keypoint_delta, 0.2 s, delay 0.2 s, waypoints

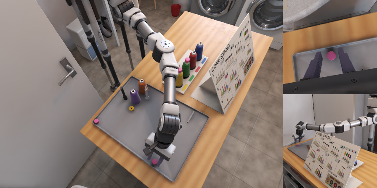R -25 762 107, -29 86 -41, -82 0 57, 37. Base. Camera 820, -9 86 50, 99 11 0

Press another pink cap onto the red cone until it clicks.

R501525500499499500499500499 B500500500
